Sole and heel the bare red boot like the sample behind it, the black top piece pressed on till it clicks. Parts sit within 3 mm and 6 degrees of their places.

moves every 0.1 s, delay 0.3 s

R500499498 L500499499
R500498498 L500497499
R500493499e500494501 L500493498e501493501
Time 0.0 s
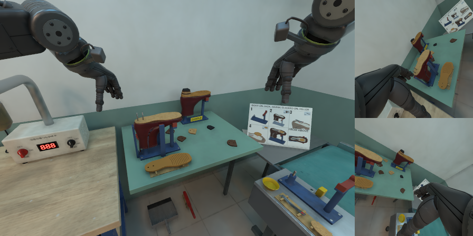C527 R558530341500600500518500598081t513490603i518589604m503590605r489590602l476588586e588504252 L446539349500600500482500402080t513510603i518411604m503410605r489410602l476412586e394511269 E510527

R501485499e500486501 L501486498e501486501
R501477499e500478501 L501477498e501478501
R500470498e499474502 L500470498e502473501
R500467498e498472502 L500466498e502471501
R500468498e499472502 L500468499e502471501
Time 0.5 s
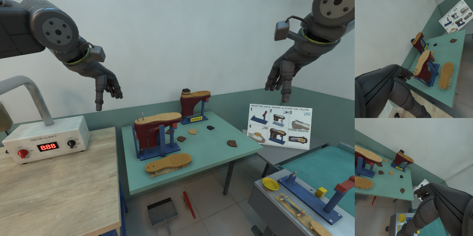C527 R558530341500600500518500598081t513490603i518589604m503590605r489590602l476588586e588503252 L446539349500600500482500402080t513510603i518411604m503410605r489410602l476412586e394511269 E510527

R500470499e499472501 L501470499e502471501
R500471499e499472501 L501471499e501472501
R500471499e499472501 L500471499e501472501
R501471498e500472501 L500471499e501472501
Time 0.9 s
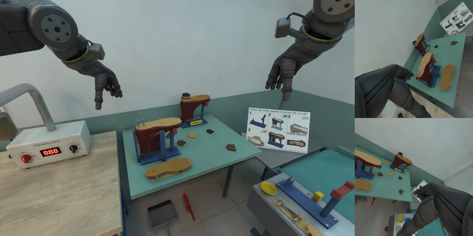C527 R558529341500600500518500598081t513490603i518589604m503590605r489590602l476588586e588503252 L446538349500600500482500402080t513510603i518411604m503410605r489410602l476412586e395511269 E510527

R501472498e500472501 L500472498e501472501
R501471498e500473501 L500471498e501472501
R500473499e500473502 L501472498e501472501
R500472499e500473502 L501472499e501472501
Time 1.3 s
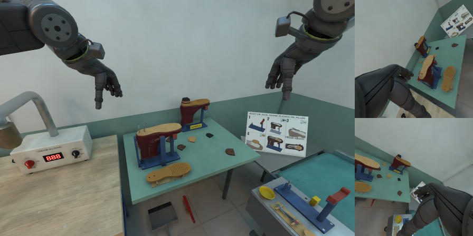C527 R558528341500600500518500598081t513490603i518589604m503590605r489590602l476588586e587503252 L446537349500600500482500402080t513510603i518411604m503410605r489410602l476412586e395510269 E510527

R500472499e500472502 L501471499e501472501
R500473498e500472501 L500473499e500472501
R500478498e502473500 L500478498e499474501
R501486498 L500486498
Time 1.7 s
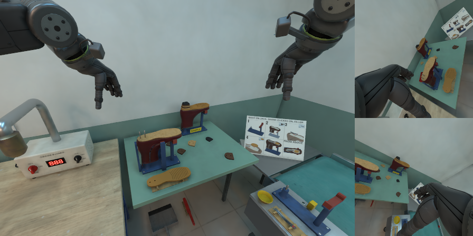C527 R558528341500600500518500598081t513490603i518589604m503590605r489590602l476588586e587502252 L446537349500600500482500402080t513510603i518411604m503410605r489410602l476412586e395509269 E510527

hold
hold
hold
hold
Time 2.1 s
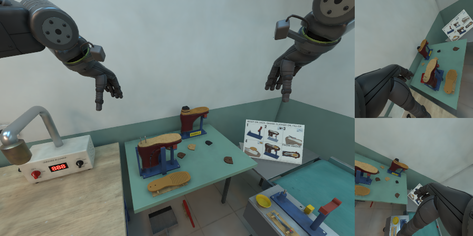C527 R558530341500600500518500598081t513490603i518589604m503590605r489590602l476588586e588503252 L446539349500600500482500402080t513510603i518411604m503410605r489410602l476412586e394511269 E510527

hold
hold
B502500501
R500499498 B508499503
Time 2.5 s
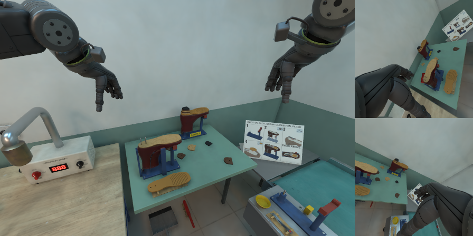C527 R558530341500600500518500598081t513490603i518589604m503590605r489590602l476588586e588504252 L446539349500600500482500402080t513510603i518411604m503410605r489410602l476412586e394511269 E510527

B515498506
B522497509
B529497512
B535496514
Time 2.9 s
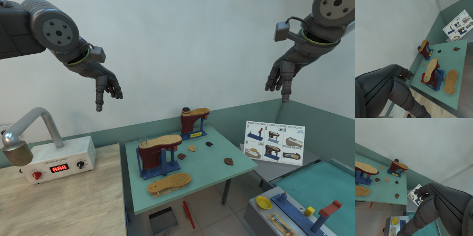C527 R558530341500600500518500598081t513490603i518589604m503590605r489590602l476588586e588504252 L446539349500600501482501402080t513510603i518411604m503410605r489410602l476412586e395511270 E510527

B540495516
B545495518
B549495520
B552494522
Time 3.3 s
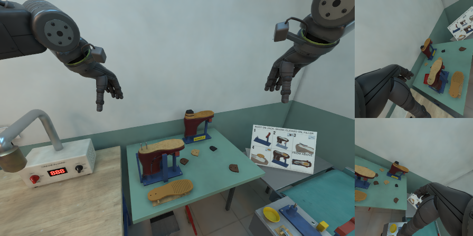C527 R558530341500600500518500598081t513490603i518589604m503590605r489590602l476588586e588504250 L446539349500600500482500402080t513510603i518411604m503410605r489410602l476412586e394511268 E510527

B554494523
B556494523
B557494523
B556494523
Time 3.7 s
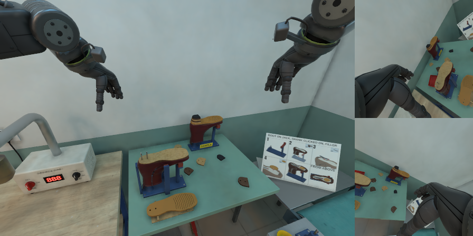C527 R558530341500600500518500598081t513490603i518589604m503590605r489590602l476588586e587504249 L446539349500600500482500402080t513510603i518411604m503410605r489410602l476412586e394511268 E510527

B554494522
B552494521
B549495520
B545495518
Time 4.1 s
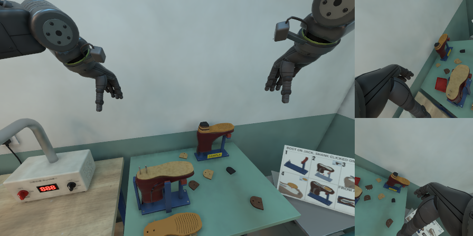C527 R558530341500600500518500598081t513490603i518589604m503590605r489590602l476588586e587503248 L446539349500600500482500402080t513510603i518411604m503410605r489410602l476412586e394511266 E510527

B540496516
B534496514
B528497512
B521497509
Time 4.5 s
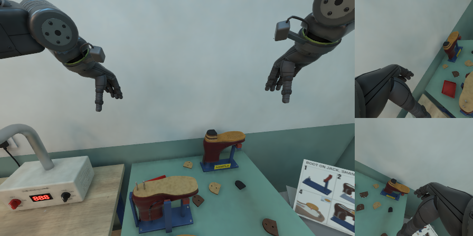C527 R558530340500600500518500598081t513490603i518589604m503590605r489590602l476588586e588503251 L446539348500600500482500402080t513510603i518411604m503410605r489410602l476412586e394511268 E510527

B514498506
B507499503
hold
hold
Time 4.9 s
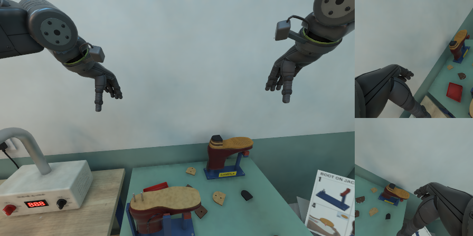C527 R558530340500600500518500598081t513490603i518589604m503590605r489590602l476588586e588503250 L446539348500600500482500402080t513510603i518411604m503410605r489410602l476412586e394511267 E510527

hold
hold
hold
hold
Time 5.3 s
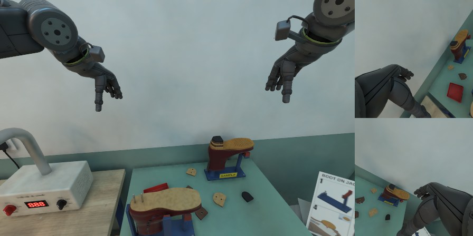C527 R558530340500600500518500598081t513490603i518589604m503590605r489590602l476588586e588503251 L446539349500600500482500402080t513510603i518411604m503410605r489410602l476412586e394511269 E510527

hold
hold
hold
E495510
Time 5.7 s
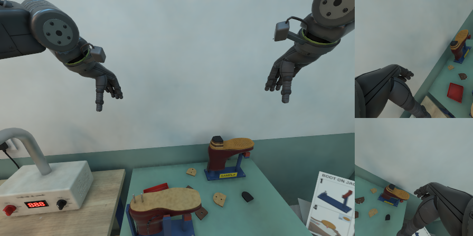C527 R558530341500600500518500598081t513490603i518589604m503590605r489590602l476588586e588504251 L446539349500600500482500402080t513510603i518411604m503410605r489410602l476412586e394511269 E510527

E483536
E468569
E455596
E450606
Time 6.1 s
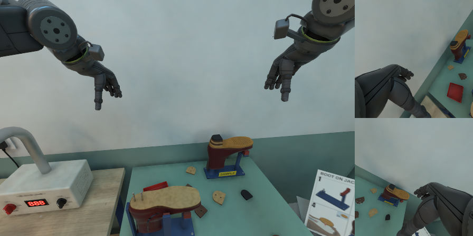C530 R556529342500600500515500599081t513490603i518589604m503590605r489590602l476588586e588503254 L444538348500600500485500401080t513510603i518411604m503410605r489410602l476412586e394510267 E509530

E454596
E468567
hold
hold
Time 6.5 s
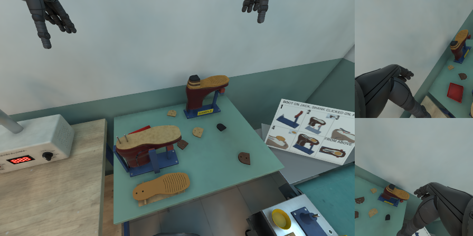C551 R535521354500600500498500600081t513490603i518589604m503590605r489590602l476588586e581495272 L423530339500600500502500400080t513510603i518411604m503410605r489410602l476412586e388502251 E499551

hold
hold
hold
hold
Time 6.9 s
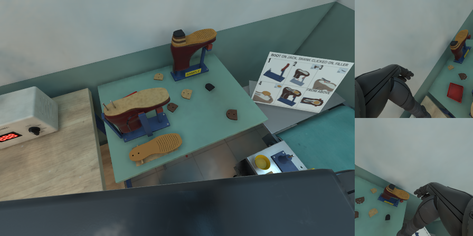C561 R524518359500600500489500599081t513490603i518589604m503590605r489590602l476588586e578492282 L414527335500600500511500401080t513510603i518411604m503410605r489410602l476412586e387499244 E495561

R496506497500499500500t500501500i500499500m500499500r500499500l500499500 L502505496500505500500t500499500i500501500m500501500r500501500l500501500
R491515495500498500500t500504501i500498501r500498500l500499501 L503513494500510500500t500494501i500506501m500507500r500507500l500505503
R481529490500497500500t500513503i500494502m500496500 L504525490500519500500t500491501i500507501m500506500r500507500
R473540485500496500500t500501500i500499500m500498500l500499501e504508509 L505536486500527500500t500487503i500509502m500505500r500509500l500506503
R466551476500494500500t500498500m500499500l500499500e504509510 L507549481500536500500t500497500i500502500r500501500l500499500
R463556468500493500500e505513513 L509559477500542500500t500498500i500502500r500504500l500502501
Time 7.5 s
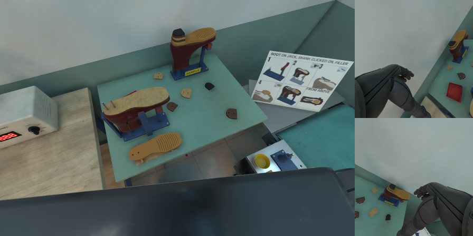C561 R522521358500600500488500599081t513492604i518588605m503589605r489588602l476587586e578492283 L414529334500600500505500400080t513507604i518415605m503414605r489414602l476415587e384502243 E495561

R462558459500493501500t500497499e503510511 L511566475500546499500t500484500i500507501m500505500r500502500l500502501
R464557451500494501500 L513570473500548499500t500501500i500501500m500502500r500502500l500499500
R466554445500495501500t500499500i500504499 L514571471500548499500t500495500i500503500m500502500r500501500l501502501
R468552441500495501500 L514569470500546499500t501484498i500509500m500506500
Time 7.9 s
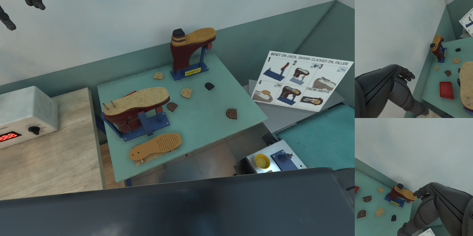C561 R513534353501600500483500599080t513493604i518583606m503587605r489588602l477585588e579494285 L416543330499600500472500404069t513500605i518420606m503417605r489418602l476417588e377512241 E495561

R470551439499495500500 L513562472500541499500t500504499i500498499m500501500
R472552439499495500500e472491504 L511553476500534499500t500509499i500496499
R473553440499495500500e464490507 L508539482500525499500m500498500
R473554441499496501500e455492510 L506526488500517500500
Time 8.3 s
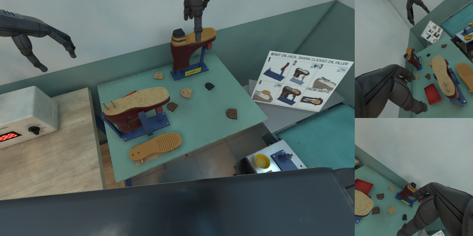C561 R500554335500600501477499597081t513491604i518586605m503587605r489588602l477584588e576494287 L421568320499600500424500435049t513487605i518428606m503422605r490421602l477420590e369530241 E495561

R474557443499496501500e446497516 L504514493
R474560446499496501500e441511528 L502507496
R475564452499496500500e436526538
R475568458499496501500e431537540
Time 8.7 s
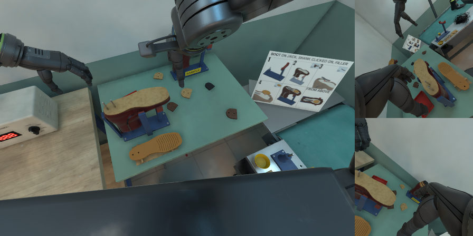C561 R492569318500600501472499596081t513491604i518587605m503587605r489588602l477584588e567491288 L423579316500600500410500457065t513499605i518422605m503421605r490421602l477420590e369534241 E495561

R475572467499496501500e428547538
R477575474500496501500e436567542 L502499499
R478577482500496501500e454591547
R480579489500496502500e474610546
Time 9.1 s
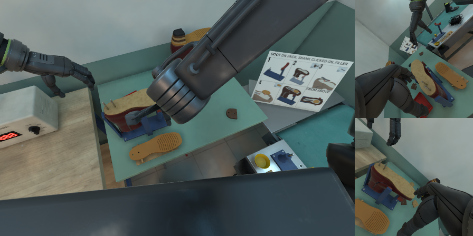C561 R483592301501600500468500595081t513491604i518587605m503587605r489588602l477584588e541500301 L423581315500600500408500460066t513500605i518421605m503421605r490421602l477420590e369534242 E495561

R481581497500497502500e490620537
R484581502500497501500e502619525
R487577506e510610511
R490569507501498500500e515593502
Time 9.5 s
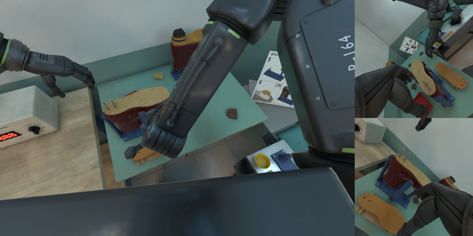C561 R477613296501600500464501593081t513491604i518587605m503587605r489588602l477584588e530521312 L424581315500600500408500460066t513500605i518421605m503421605r490421602l477420590e369534242 E495561

R493554507e510567496
R497539506
R499526505
R500518504
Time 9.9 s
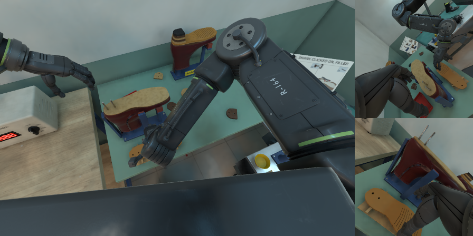C561 R471637297500600499462501592081t513491604i518587605m503587605r489588602l477584588e530556317 L424581315500600500408500460066t513500605i518421605m503421605r490421602l477420590e369534241 E495561

hold
R501505501
hold
hold
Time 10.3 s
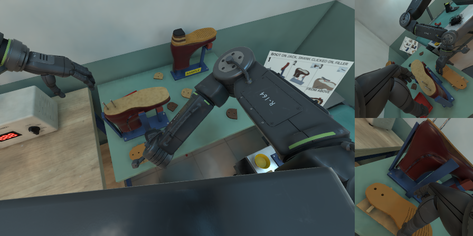C561 R469648299500600500461500592081t513491604i518587605m503587605r489588602l477584588e532567316 L424581315500600500408500460066t513500605i518421605m503421605r490421602l477420590e369534242 E495561

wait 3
L502499498
R502499499
hold
L502499498
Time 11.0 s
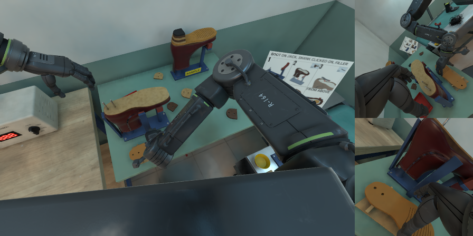C561 R469650299500600500461500592081t513491604i518587605m503587605r489588602l477584588e532568316 L424581315500600500408500460066t513500605i518421605m503421605r490421602l477420590e369534242 E495561

hold
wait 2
R500507502500499500500
R499516506500498500500e504514497
R499523507e508523495
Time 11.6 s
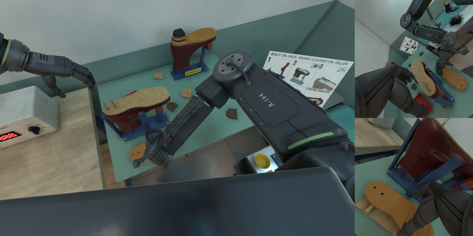C561 R470650299500600500461500592081t513491604i518587605m503587605r489588602l477584588e532568316 L424581315500600500408500460066t513500605i518421605m503421605r490421602l477420590e369534241 E495561

R500527506
R501525504
R501522502t500503501i500498501m500497500r500497500l500497502e505522493
R501515500t500505501i500495501m500495500r500495500l500495502e507519494
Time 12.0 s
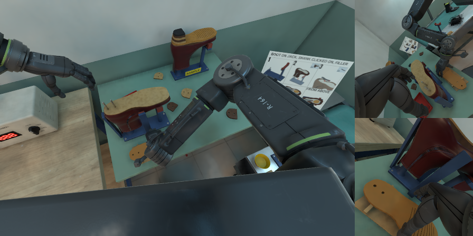C561 R469654301500600500460500591081t513491604i518587605m503587605r489588602l477584588e533571315 L424581315500600500408500460066t513500605i518421605m503421605r490421602l477420590e369534241 E495561

R501509499i500496500m500495500r500495500l500495502e508516495
Rt500505500i500496500m500495500r500495500l500498501
Rt500504500i500497500m500495500r500495500l500496502
Ri500496500m500495500r500499500l500491502
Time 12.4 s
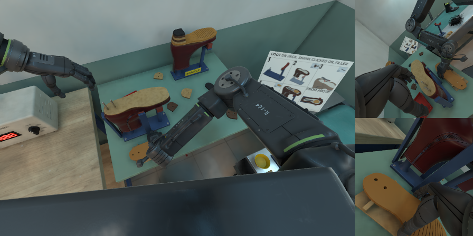C561 R469661302500600500459500591076t513495605i518584606m503584605r490584602l477580590e535578313 L424581314500600500408500460066t513500605i518421605m503421605r490421602l477420590e369534241 E495561

Rt500498500i500496500m500501500r500501500l500496501
Ri500496500m500501500l500495500
Ri500496500l500497500
Rt500517501i500493500m500495500r500497500l500504500
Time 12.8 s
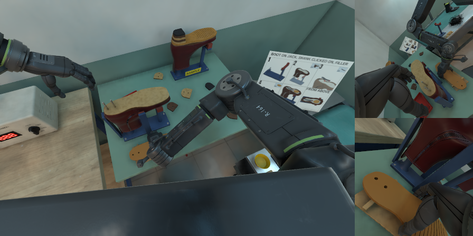C561 R469662302500600500459500591070t513497605i517579606m503580605r490582602l477573592e536581313 L424581315500600500408500460066t513500605i518421605m503421605r490421602l477420590e369534241 E495561

Rt501536498i500484500m500490500r500495501
Rt503549492i499477499m500486499r500493501
Ri499475498m500486499r500492501
Ri499473497m500484498l500499500
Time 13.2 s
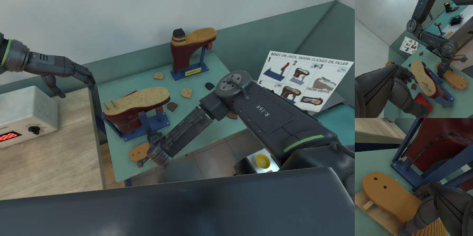C561 R469662302500600500459500591067t513498605i518577605m503580605r490582602l477573592e536581313 L424581314500600500408500460066t513500605i518421605m503421605r490421602l477420590e369534241 E495561

Rt501542491
R501499499
R501494499
R501489499
R501484499
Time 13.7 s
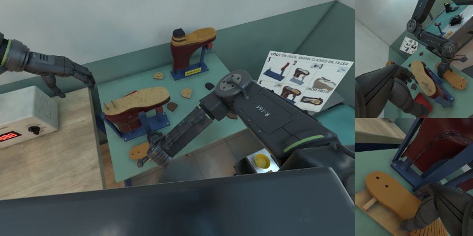C561 R469662302500600500459500591060t514504605i517575605m503578605r489580603l477575591e536581313 L424581315500600500408500460066t513500605i518421605m503421605r490421602l477420590e369534241 E495561

R501481499
R501472499
R501461499e503476509
R501445499e500460512
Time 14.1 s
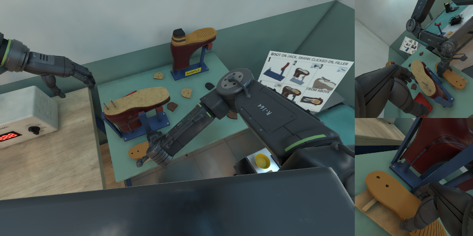C561 R469659302500600500459500591060t514504605i517575605m503578605r489579603l477575591e537579313 L424581314500600500408500460066t513500605i518421605m503421605r490421602l477420590e369534241 E495561

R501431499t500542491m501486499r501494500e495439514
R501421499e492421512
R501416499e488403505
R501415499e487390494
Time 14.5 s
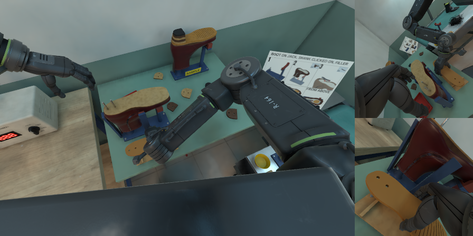C561 R469643302500600500460500591060t514504605i517575605m503577605r489579603l477575591e537568317 L424581314500600500408500460066t513500605i518421605m503421605r490421602l477420590e369534241 E495561

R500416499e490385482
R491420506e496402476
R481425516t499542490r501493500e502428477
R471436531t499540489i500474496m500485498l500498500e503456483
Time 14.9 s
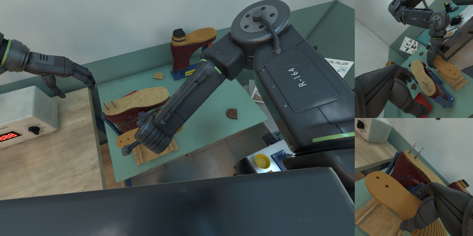C561 R469620302499600500459500591060t513504605i517575605m503578605r489580602l477575591e535545318 L424581314500600500408500460066t513500605i518421605m503421605r490421602l477420590e369534241 E495561

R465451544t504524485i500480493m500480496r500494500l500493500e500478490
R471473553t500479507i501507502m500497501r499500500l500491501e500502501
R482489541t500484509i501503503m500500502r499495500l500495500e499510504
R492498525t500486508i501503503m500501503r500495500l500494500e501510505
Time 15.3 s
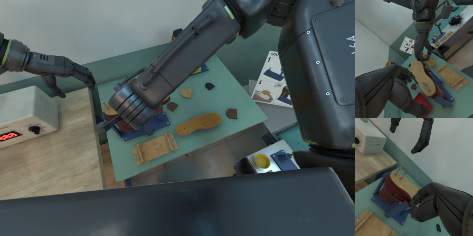C561 R462598309500600500460500591000t512544597i517550603m504562604r490573602l477574591e534519312 L424581315500600500408500460066t513500605i518421605m503421605r490421602l477420590e369534242 E495561

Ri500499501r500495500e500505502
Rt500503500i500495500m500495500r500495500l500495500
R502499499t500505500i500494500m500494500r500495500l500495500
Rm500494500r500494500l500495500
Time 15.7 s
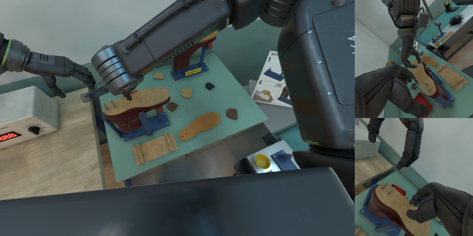C561 R456593320500600499459501591012t512529605i518553606m504556606r490567602l477564592e535520312 L424581314500600500408500460066t513500605i518421605m503421605r490421602l477420590e369534241 E495561

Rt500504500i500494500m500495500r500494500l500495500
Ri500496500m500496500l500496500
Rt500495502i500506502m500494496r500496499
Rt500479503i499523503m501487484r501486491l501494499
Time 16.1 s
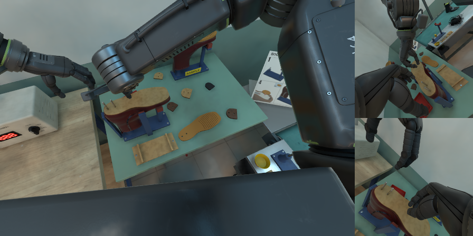C561 R456593321500600500459500591002t512534605i518547606m504550606r490561603l477559592e535520312 L424581315500600500408500460066t513500605i518421605m503421605r490421602l477420590e369534242 E495561

Rt500464501i497536500m501487468r501478477l505481487
Rt501462497i497534497m502493465r502478462l506476470
Rt501473496i496522496m501501474r501489465l504484462
Rt500485497i497511497r501498477l500495472
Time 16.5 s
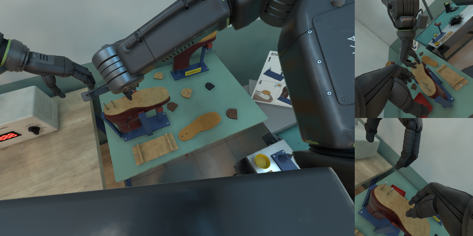C561 R456593321500600500459500591013t512523607i518559609m504539596r490550597l478553591e535520312 L424581314500600500408500460066t513500605i518421605m503421605r490421602l477420590e369534241 E495561

Rm500502495r500500493l500501487
Rr500500498
R504499499r500500498l500500499
R512500501r500500498l500500499
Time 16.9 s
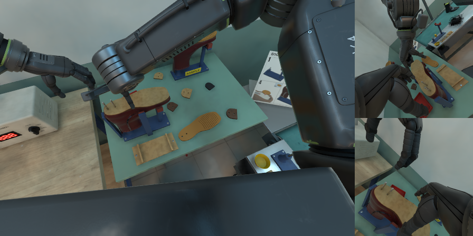C561 R456593321500600500459500591059t513490603i513588604m505537563r492534558l482532552e535520312 L424581314500600500408500460066t513500605i518421605m503421605r490421602l477420590e369534241 E495561

R524500504501500501500r500500498
R541501509
R556503512502500502500e554498501
R569506515502500502500e567500498
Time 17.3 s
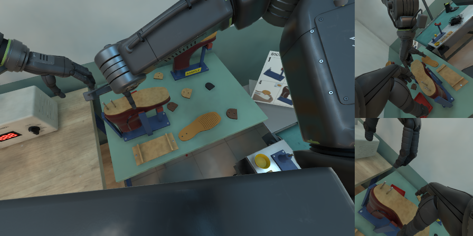C561 R457593321500600500459500591061t512490603i513589604m505537562r492534556l482532550e536520312 L424581314500600500408500460066t513500605i518421605m503421605r490421602l477420590e369534241 E495561

R577511515503500502500e574505494
R579519514503500502500e576514491
R576530512e573524489
R569543509502499501500e565534489
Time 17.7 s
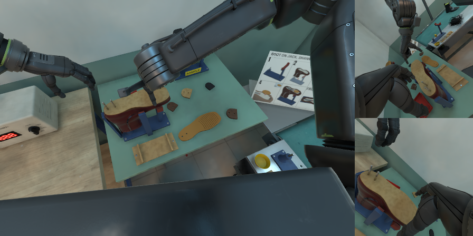C561 R474594326498600502459497591061t512489603i513589604m505537562r491534556l482532550e551519313 L424581314500600500408500460066t513500605i518421605m503421605r490421602l477420590e369534241 E495561

R561554506502499501500e559551490
R553564503502498501500e556566488
R547570500502498501500e552576483
R543574499502497501500e543575478 Le501500503
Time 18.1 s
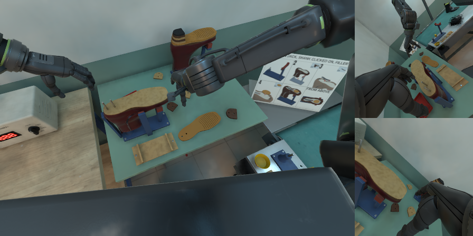C561 R497604331495600505459493591061t512489603i513589604m505537562r491534556l482532550e574525310 L424581314500600500408500460066t513500605i518421605m503421605r490421602l477420590e368534241 E495561

R540575498502497501500
R536573497502497501500e525557476
R531567496e518549478
R524554497501498500500e512538482
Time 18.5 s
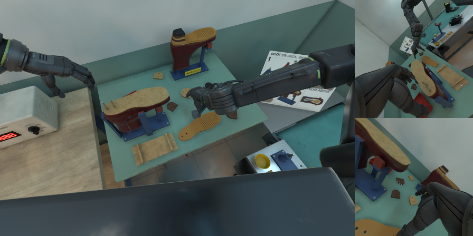C561 R513629332494600507456491589061t512489603i513589604m505537562r492534556l482532550e594552304 L424581314500600500408500460066t513500605i518421605m503421605r490421602l477420590e368535241 E495561

R517540498501498500500e505526489
R511526498
R507516499
R504508499
